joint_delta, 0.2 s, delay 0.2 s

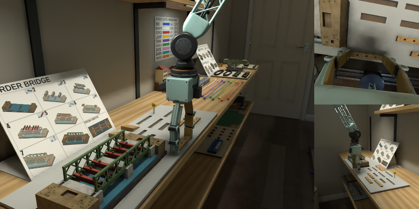R joints -16 47 103 0 31 16, 784 210 34, 0 0 -100, 0 -100 0, 128. Torso joints 163. Camera 490 1019 430, 42 -86 -29, -90 -44 0

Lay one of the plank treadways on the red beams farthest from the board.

R485466470500564515497
